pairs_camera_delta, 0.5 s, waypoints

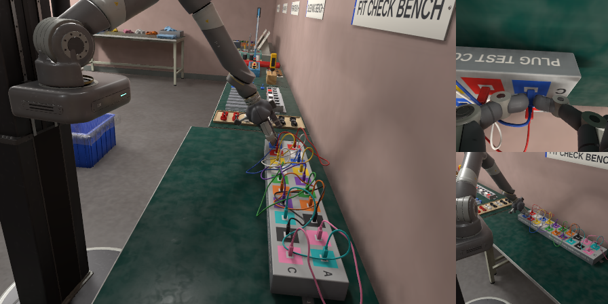R 182 -41 1301, 49 82 30, 8 -39 92, 5, tips 0 -17 158, 30 117 163, 0 12 160, -30 120 161. Base. Camera 1280, 6 -92 -39

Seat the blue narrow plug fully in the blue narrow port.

position x=+1 y=-3 z=-1 rotation rx=+0.0 ry=+0.0 rz=-0.1 grip=-5 thumb thumb_x=+0 thumb_y=+8 thumb_z=-4 index index_x=+0 index_y=-7 index_z=+5 middle middle_x=+0 middle_y=-12 middle_z=-6 ring ring_x=+0 ring_y=-10 ring_z=+7
